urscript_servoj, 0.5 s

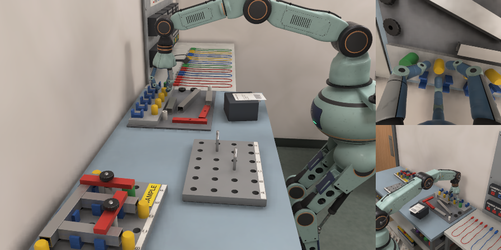R joints -3 60 39 -4 70 -66, 688 16 916, 5 -6 -100, 34 94 -4, 35, tips 0 -26 147, 22 13 147, -22 13 147. Torso joints 277. Base. Camera 433 1397 1370, 10 -91 -41, -99 -11 0
servoj([-0.0438, 1.0407, 0.6893, -0.0683, 1.2301, -1.1598])
rq_move(192)
set_thumb([0.000, -0.026, 0.147])
set_index([0.022, 0.013, 0.147])
set_middle([-0.022, 0.013, 0.147])
set_torso([0.277])
set_base([0.000, 0.000, 0.0000])

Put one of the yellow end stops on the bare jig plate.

servoj([-0.0441, 1.0560, 0.6889, -0.0689, 1.2142, -1.1582])
